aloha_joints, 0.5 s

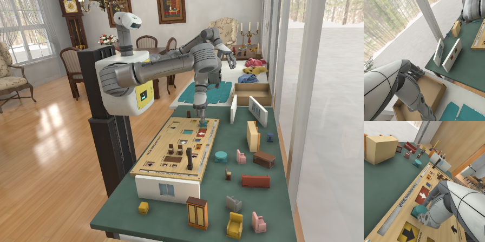R joints 105 8 -101 90 -73 98 6, 407 59 52, 0 -2 -100, 0 -100 2, 9, tips 16 34 134, 17 69 135, 7 49 67, -11 46 60. L joints -6 81 34 115 99 -83 -7, 473 541 235, 0 0 -100, -87 50 0, 104, tips 9 10 133, 25 -112 135, 7 -113 135, -11 -113 131. Torso joints 638. Base. Camera 645 -1125 596, -26 87 -41, 96 25 -8
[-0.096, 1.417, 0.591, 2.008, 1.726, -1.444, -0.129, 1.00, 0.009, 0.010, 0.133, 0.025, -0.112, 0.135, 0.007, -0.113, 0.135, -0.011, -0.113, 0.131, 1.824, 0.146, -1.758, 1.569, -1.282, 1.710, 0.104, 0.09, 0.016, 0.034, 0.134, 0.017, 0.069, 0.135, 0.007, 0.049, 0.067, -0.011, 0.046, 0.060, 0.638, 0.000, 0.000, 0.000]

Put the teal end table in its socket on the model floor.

[-0.096, 1.417, 0.590, 2.008, 1.726, -1.443, -0.130, 1.00, 0.009, 0.010, 0.133, 0.025, -0.112, 0.135, 0.007, -0.113, 0.135, -0.011, -0.113, 0.131, 1.813, 0.140, -1.762, 1.558, -1.292, 1.701, 0.087, 0.00, 0.020, 0.060, 0.124, 0.021, 0.044, 0.125, 0.007, 0.049, 0.067, -0.011, 0.046, 0.060, 0.638, 0.000, 0.000, 0.000]
